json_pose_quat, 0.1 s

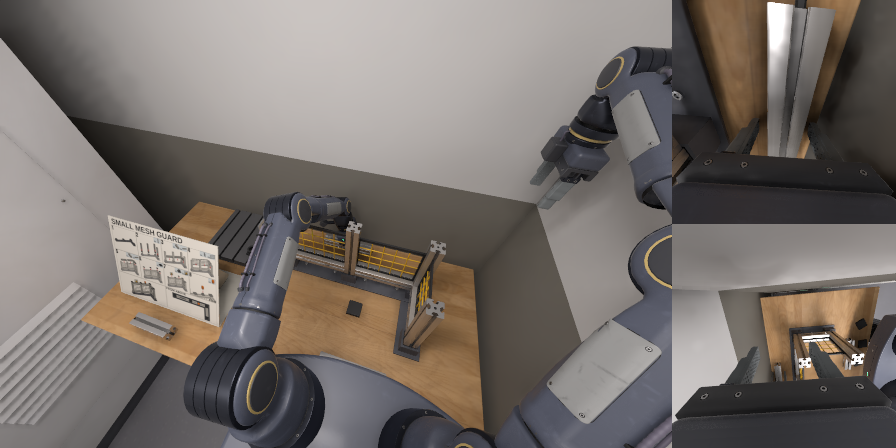R 566 -280 492, 0 0 -100, -100 0 0, 70. L 637 139 19, 0 -28 -96, 100 1 0, 70. Base. Camera 49 23 839, 63 20 -75, 31 -95 0
{"right": {"position": [0.566, -0.280, 0.492], "rotation": [0.001, -0.708, 0.707, 0.000], "gripper": 0.070}, "left": {"position": [0.637, 0.139, 0.019], "rotation": [0.098, 0.698, 0.702, -0.099], "gripper": 0.070}, "base": [0.000, 0.000, 0.000]}

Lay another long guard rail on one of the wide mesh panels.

{"left": {"position": [0.638, 0.139, 0.019], "rotation": [0.100, 0.698, 0.702, -0.098], "gripper": 0.030}}
